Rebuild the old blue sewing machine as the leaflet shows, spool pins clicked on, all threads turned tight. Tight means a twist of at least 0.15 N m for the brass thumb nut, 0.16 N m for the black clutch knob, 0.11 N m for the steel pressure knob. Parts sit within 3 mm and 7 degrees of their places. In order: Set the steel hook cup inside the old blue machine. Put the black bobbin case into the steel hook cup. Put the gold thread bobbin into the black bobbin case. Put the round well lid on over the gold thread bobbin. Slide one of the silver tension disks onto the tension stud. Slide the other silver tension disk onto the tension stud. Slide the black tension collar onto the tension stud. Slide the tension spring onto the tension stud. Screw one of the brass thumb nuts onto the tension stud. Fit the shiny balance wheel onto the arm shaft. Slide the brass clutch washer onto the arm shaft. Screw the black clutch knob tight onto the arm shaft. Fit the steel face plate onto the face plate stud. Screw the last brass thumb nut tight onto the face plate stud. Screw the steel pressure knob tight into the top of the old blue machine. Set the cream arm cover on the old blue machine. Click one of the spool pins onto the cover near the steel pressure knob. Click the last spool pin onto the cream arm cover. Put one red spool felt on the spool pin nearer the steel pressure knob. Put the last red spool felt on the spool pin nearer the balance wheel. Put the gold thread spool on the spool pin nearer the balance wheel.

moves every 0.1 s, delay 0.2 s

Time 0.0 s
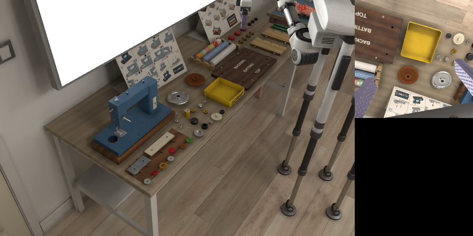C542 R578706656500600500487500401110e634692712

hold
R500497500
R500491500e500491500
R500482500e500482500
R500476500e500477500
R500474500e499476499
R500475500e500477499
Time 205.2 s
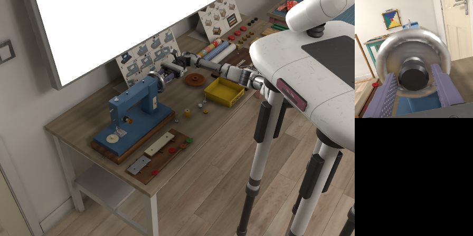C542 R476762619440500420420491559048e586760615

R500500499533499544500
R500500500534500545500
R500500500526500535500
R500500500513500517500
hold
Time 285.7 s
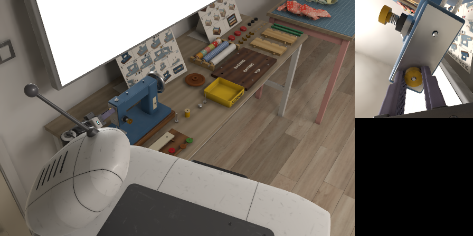C542 R428758555560500580428545553022e451758438

R500499500533500543500
R500499500533500543500
R500499500533500543500e493510496
R500499500533500544500
R500499500533500544500
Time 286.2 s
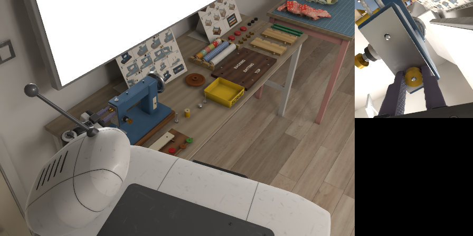C542 R428758555560501580428457554022e448764436

R500499500533500543500e492507496
R500499500528500537500
R500499500515500520500
R500499500505500506500
hold
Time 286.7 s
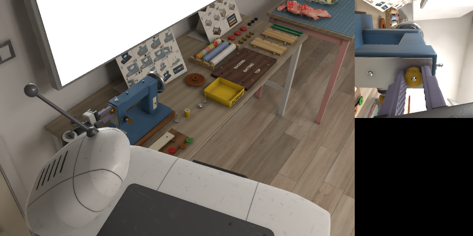C542 R428758555559500580488401510022e444768433

hold
hold
hold
R500499500500500500510
hold
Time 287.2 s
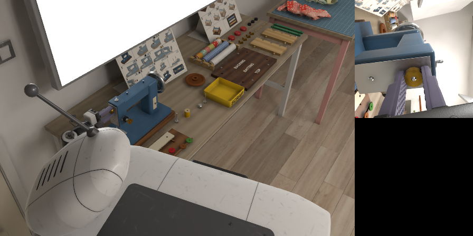C542 R428758555559500580493400506022e444768433

hold
hold
hold
hold
R501501500494500492500
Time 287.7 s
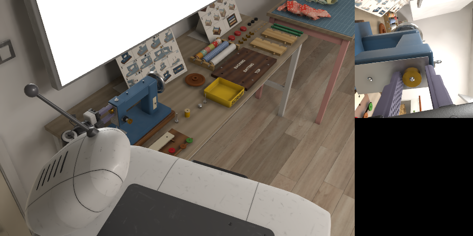C542 R428757555559500580493400505032e444768433

R501500500481500475500
R500500500472500462500e507492505
R499500500468500458500
R500501500467500457500
R500500500468500457500e508489506
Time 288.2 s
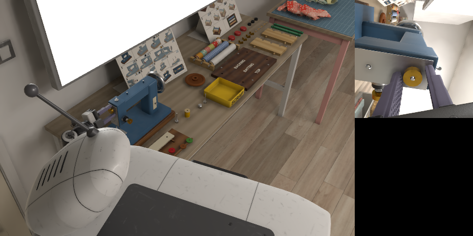C542 R428757555559500580462412528032e446767434

R500500500468500457500
R500499500468500457500
R500500500467500458500e507487506
R500500500467500458500
R501500500468500457500
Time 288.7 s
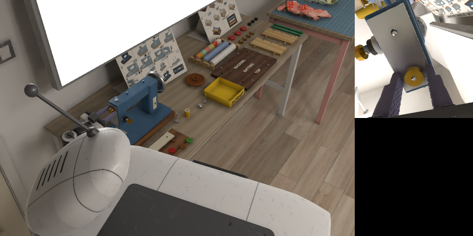C542 R428757555559500580420492559032e450761437

R500501500468500457500e506485506
R499500500468500457500
R500499500468500457500
R500500500467500457500e504483506
R500500500467501457500
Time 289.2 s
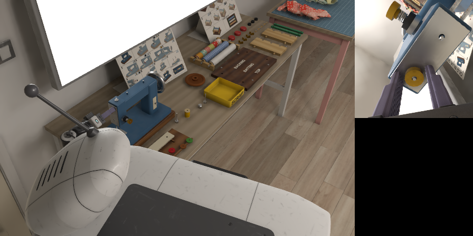C542 R428758555559500580451579536032e453754440

R500500500468500458500
R500500500468500458500e502481505
R501500500468500457500
R500500500468500457500
R499500500467500458500
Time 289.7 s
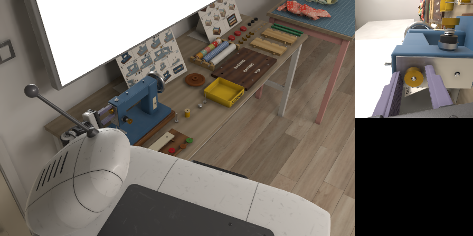C542 R428758555560500580527594480032e455745443

R499500500467500458500e498479504
R500500500468500457500
R500500500468500457500
R500500500468500457500
R500500500468500458500
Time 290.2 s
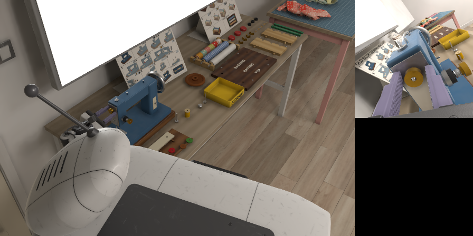C542 R428758555560500580578523442032e454734445

R500500500467500458500e492479503
R500500501467500457500
R499499500468500457500
R500501500468500458500
R500500500468500458500
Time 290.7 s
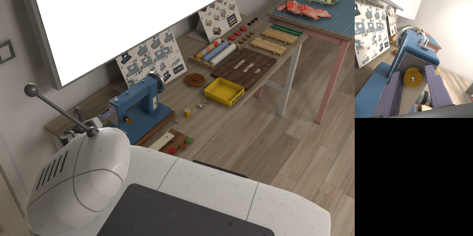C542 R428758555560500580558430457032e450724446

R500500500467500457500
R500500500473500465500
R500500500486500482500
hold
R500500500
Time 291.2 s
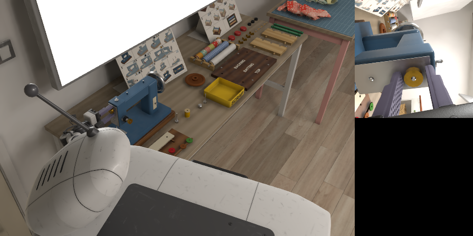C542 R428758555560500580489401509032e446717447

hold
hold
R500500500500500500494
hold
hold
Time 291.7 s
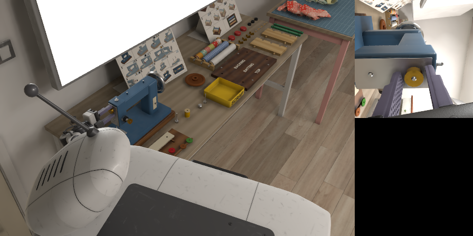C542 R428758555560501580485402512032e446717447

hold
R500500500500500500494
hold
R500500500500500500494
hold
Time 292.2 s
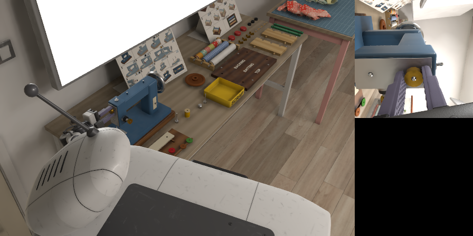C542 R428758555560501580485402512023e446717447

R500500500507500510500
R500500500520500526500e505507500
R500500500529500538500
R500500500532500542504
R500500500532500543500
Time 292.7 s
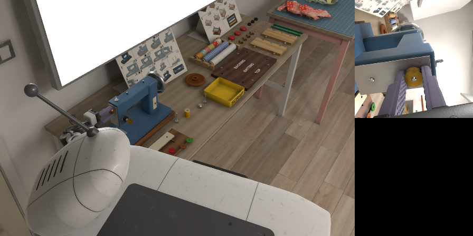C542 R428758555560501580502400499023e447718447

R500500500532500543500
R500500500532500543500e505515500
R500500500532500543500
R500500500532500543500
R500500500532500543500
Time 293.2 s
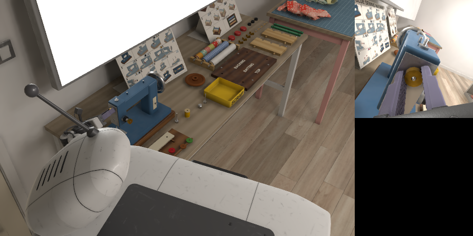C542 R428758555559501580568447450022e452727446

R500500500532500543500
R500500500532500543500
R500499500532500543500e502517497
R500499500532500543500
R500499500532500543500
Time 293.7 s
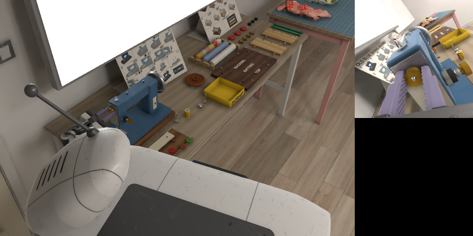C542 R428758555559500580573543446022e454737444

R500499500532500543500e499517496
R500499500532500543500
R500499500532500543500
R500499500532500543500
R500499500533500543500e496514496
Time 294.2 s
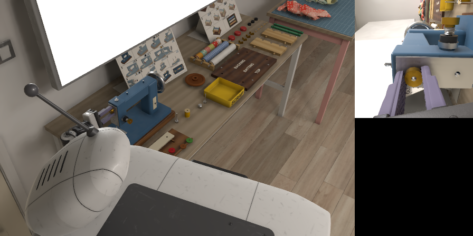C542 R428758555559500580510599492022e455747442

R500499500533500543500
R500499500532500543500
R500499500532500543500
R500499500532500543500e494512496
R500499500532500543500
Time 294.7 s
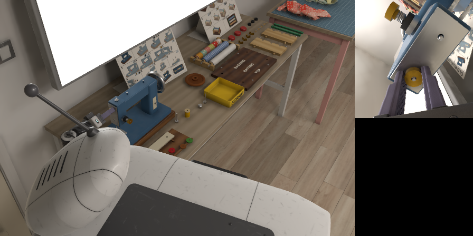C542 R428758555560500580438564545022e452756439

R501499500533500543500
R501499500533500543500e493511495
R500499500532500543500
R500499500532500543500
R501499500533500543500e493509496
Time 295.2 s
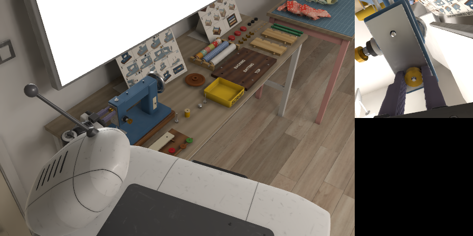C542 R428758555560500580423470557022e449763436

R501499500533500543500
R501499500532500542500
R501499500525501533500
R501499500513501516500
hold
